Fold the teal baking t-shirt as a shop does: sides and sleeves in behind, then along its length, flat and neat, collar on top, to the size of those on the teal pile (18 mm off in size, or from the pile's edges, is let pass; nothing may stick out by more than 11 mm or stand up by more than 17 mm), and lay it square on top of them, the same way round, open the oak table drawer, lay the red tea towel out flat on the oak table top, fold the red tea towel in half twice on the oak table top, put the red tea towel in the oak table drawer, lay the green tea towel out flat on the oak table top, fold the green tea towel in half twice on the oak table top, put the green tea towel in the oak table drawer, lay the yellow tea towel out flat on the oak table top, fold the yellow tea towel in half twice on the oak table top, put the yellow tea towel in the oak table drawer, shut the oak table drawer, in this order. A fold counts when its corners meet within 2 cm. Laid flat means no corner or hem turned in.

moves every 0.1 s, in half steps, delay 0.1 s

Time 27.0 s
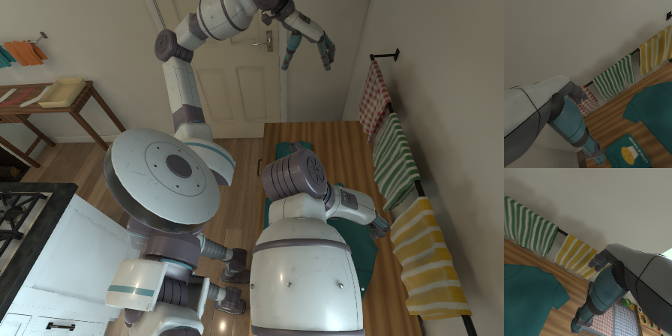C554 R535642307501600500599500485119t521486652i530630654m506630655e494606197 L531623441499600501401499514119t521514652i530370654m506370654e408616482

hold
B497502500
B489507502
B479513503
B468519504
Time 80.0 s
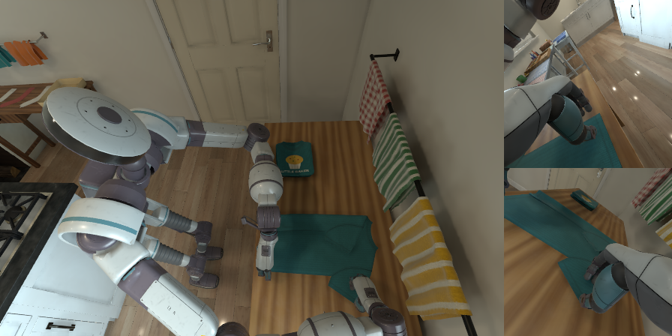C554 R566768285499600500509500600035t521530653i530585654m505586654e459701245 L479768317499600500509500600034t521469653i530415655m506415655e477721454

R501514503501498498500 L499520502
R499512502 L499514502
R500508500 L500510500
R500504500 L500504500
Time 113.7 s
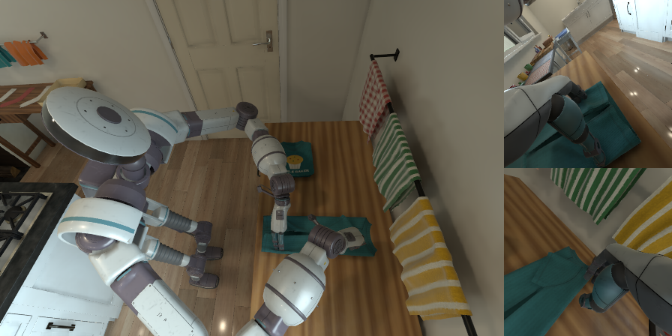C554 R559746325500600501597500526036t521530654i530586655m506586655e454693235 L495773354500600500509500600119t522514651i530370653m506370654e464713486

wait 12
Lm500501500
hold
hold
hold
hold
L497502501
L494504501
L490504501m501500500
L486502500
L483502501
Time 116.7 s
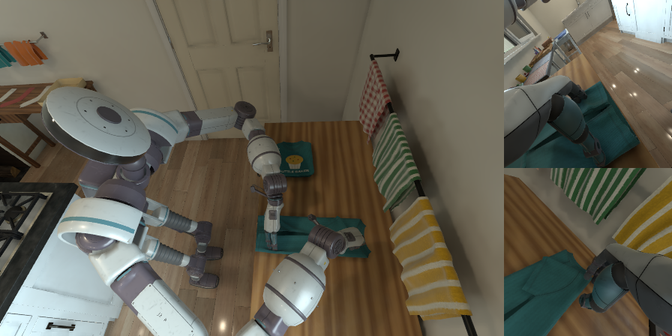C554 R559746325500600501597500526036t521530654i530586655m506586655e454693235 L488773355501600499508501600119t521514651i530370653m506369654e462714488

L483504501t500499500
L484504502
L484504502
L484504502i500501500m500501501
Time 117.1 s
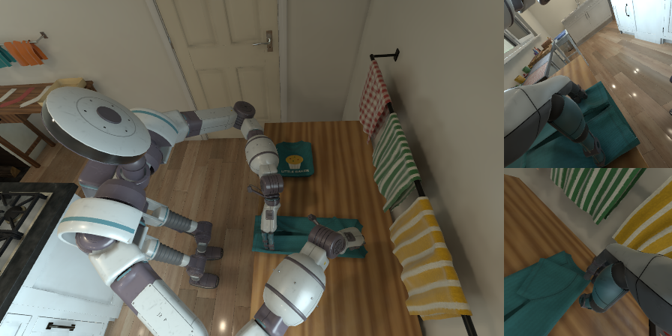C554 R559746325500600501597500526036t521530654i530586655m506586655e454693235 L484773355500600499508501600119t521514651i530370653m506369654e461714489

L484504502i500503501
L484504502t500502499i500504501
L482504503t500504498i499505501
L484504502t500505498i499505502
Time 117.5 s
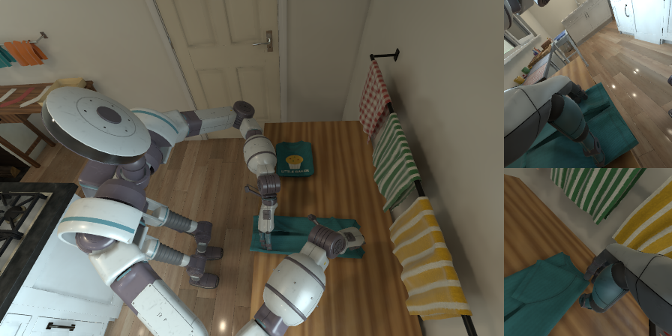C554 R559746325500600501597500526036t521530654i530586655m506586655e454693235 L481773355501600499508501600119t521515651i530373654m505369655e459714490

L487504501t501500501i500505502
L490504501t501497502i500506501m501501500
L492506502
L494506501i500503500
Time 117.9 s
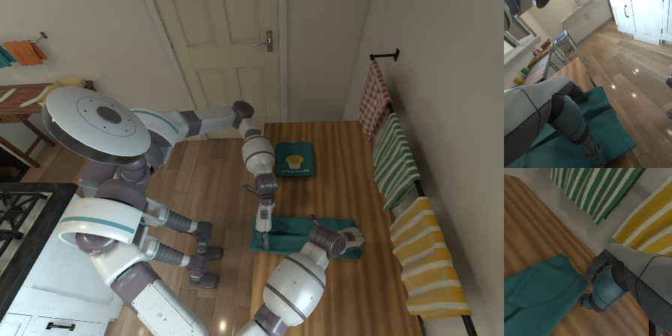C554 R559746325500600501597500526036t521530654i530586655m506586655e454693235 L479773355500600499508501600119t522515651i529378655m506370655e459715491

Lm501500500
Li501503501
Li501504501
Li501505501
Lt500499500
Li500505501m501499500
Li500505501
Lt500499500i500506501m500499500
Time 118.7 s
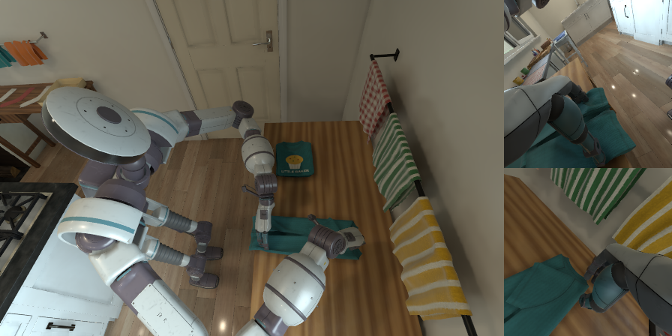C554 R559746325500600501597500526036t521530654i530586655m506586655e454693235 L479773355500600499508501600118t521514651i530380656m506371655e458715491

Lt500499500i500506502
Li500506502
Lt500500501m500498500
Li500504501
Li501503500
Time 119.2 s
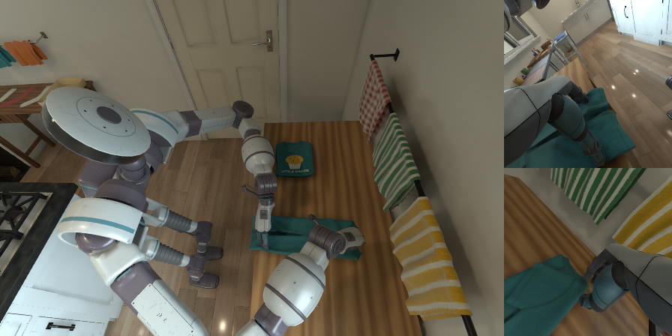C554 R559746325500600501597500526036t521530654i530586655m506586655e454693235 L479773355500600499508501600117t521513651i529382657m506370655e458715491

Li501502500
Rt500501500 Lm499499500
R501502503500496500500t500499500i500501500m500501500 L500500500t500499500i501502500
R504504505500490500500t500501500i500499500m500499500 L500494500t500497501i500504501m499502500
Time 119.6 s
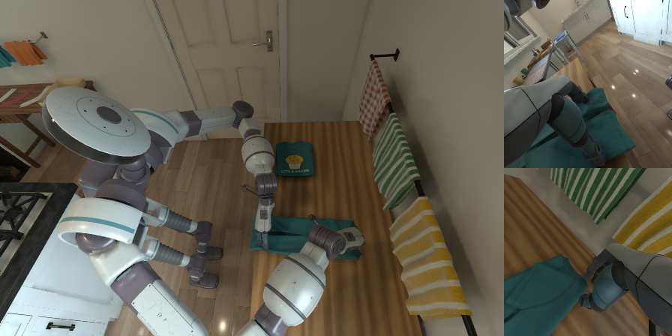C554 R559746325500600501597500526036t521530654i530586655m506586655e454693235 L479773355500600499508501600118t521514652i530381656m506370655e458715491

R506508506500480500500t500497500i500503500m500503500 L498484499i500503501
R507510507500472500500t501500500i499500500m500500499 L499474497t500496501i500501501m500501500
R508510510500470500500t500497500i500503500m500503500 L501470498i500493499m500502500
R510512511500470500500t500500499i500499500m500499500 L503474499t500496501m500501500
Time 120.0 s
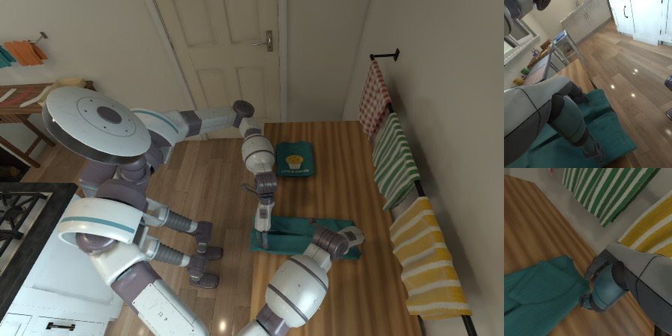C554 R560748327500600500592500539038t521529654i530587655m506588654e454693236 L479769355500600500509500600113t521511653i530384657m505372655e459714491

R510514514500468500500t500497500i500503500m500504501 L504482500t500499500i500492498m501500500
R510514514502470501500t501500500i501500500m500501500 L506490499t500498500i500498499m500503500
R510512514502472501500t500496500i500504500m500504500e511498512 L514496497t500498500i500500499m500505500
R510512514501472498500t500499500i500501500m500500499 L525498497500502500500t500497500i500502499
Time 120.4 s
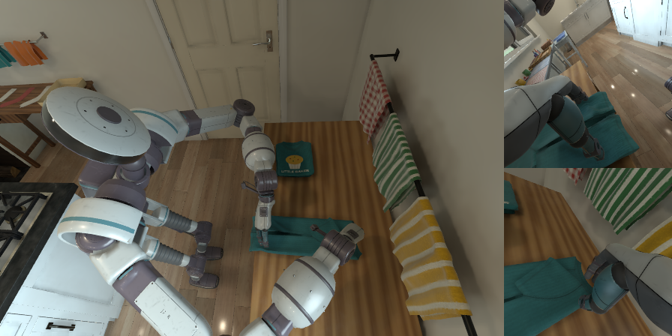C554 R562750330500600500581501559042t521527653i530589655m506590655e456694238 L479765355500600500509500600113t521507653i530376655m506373655e461712491

R512514515501472498500t500496500i500504500m500503500 L537498495t500497500i500503499m500505500
R511516516500472500500t500499500i500501500m500501500 L545496493t500496501i500502501m500501500
R511514516500472500500t500497500i500503500m500504500 L555498492t500501500i500501500
R512514518500472500500t500499500i500500499m500501500 L560498491500502500500t500498500i500504500m500503500e524490477
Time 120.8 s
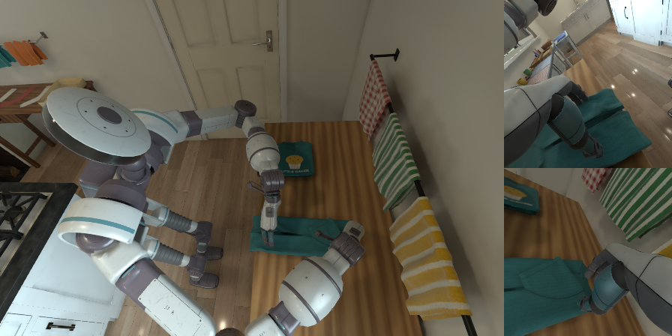C554 R565753333500600500566500575047t521524653i530592655m506592654e460695243 L487765354500600500510500600104t522503654i530379655m506379655e463712488

R514514516502472501500t500496500i500503500m500503500 L563498491i500503499m500505500
R511516516502472501500t500499500i500501500m500500501 L565498492t500497500i500504500
R509516515500472500500t500496500i500504500m500503500 L563498491500502500500t500497500i500503500m500505500
R509516515500472500500t501500500i500501500m500501500 L561498490t500497500i500504500m500504500
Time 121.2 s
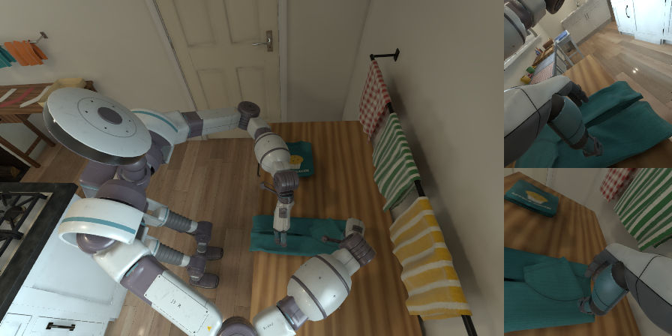C554 R567756336500600501548500587052t521522653i530594655m506594655e464698250 L500765352500600500511500599098t522501654i530383655m506383655e468710483

R510514514500472500500t500497500i500504500m500504500 L556498491i500503500m500504500
R510516511500472500500t500499500i500500501m500501500e522500540 L550500492t500497500i500503500m500503500
R508516510500472500500t500496500i500503500m500503500 L542500494501502498500i500503500m500503500
R506514509498472499500t500499500i500499500m500500499 L531498496t500497500
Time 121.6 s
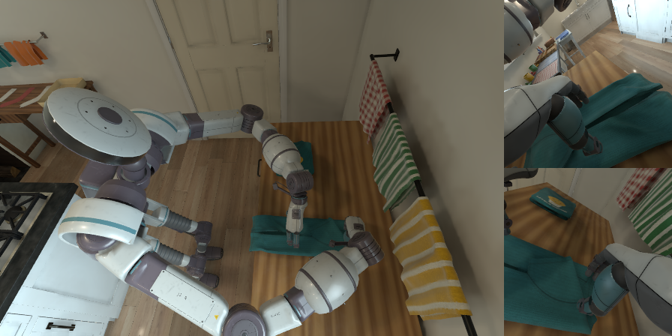C554 R569760339500600501528499596057t521520653i530597655m506597655e468700258 L513764350499600500512500599090t522498654i530387655m506387655e472710477

R502518504497478501500t500496500i500503500m500503500 L520502499m500502500
R503516502500488500500t500494500i500506500m500506500 L513502499500500500500t500494500i500505500m500503500
R502516501500496500500t500491500i500510500m500510500 L508508498t500502500i500501500m500501500
R502518501t500490500i500510500m500510500 L506514499t500500499
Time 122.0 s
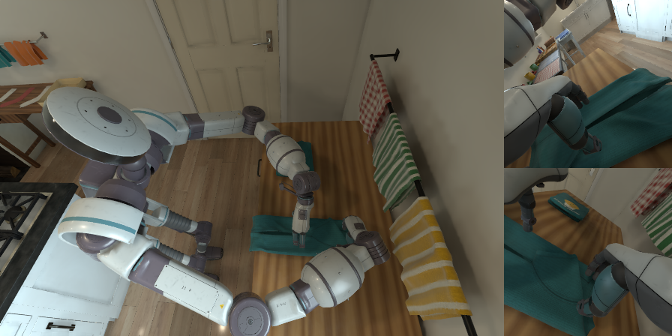C554 R570763340500600501513499599064t521516653i530600655m506600654e471701265 L518765350500600501513499599084t522494654i530390655m506390655e474710474

R502518501 L504520498i500498500m500499500
R502520501 L503524499e499504497
R502518501 L503524499
R500516500 L504522500
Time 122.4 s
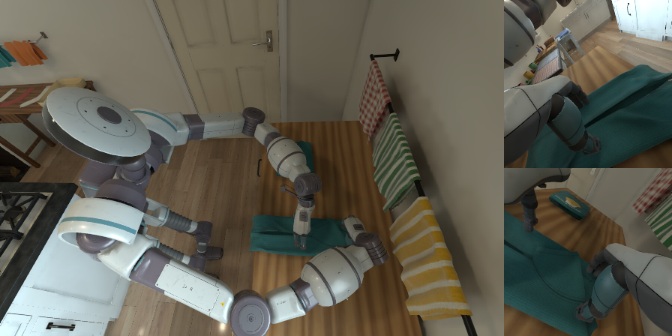C554 R571767341500600500513500599083t521506653i530609655m505610654e471703267 L519769349500600501513499599084t522494653i530390655m506390655e474711473

R499514502 L500518500
R500510500 L500512500
R500504500 L500506500
R500502500 L500504500
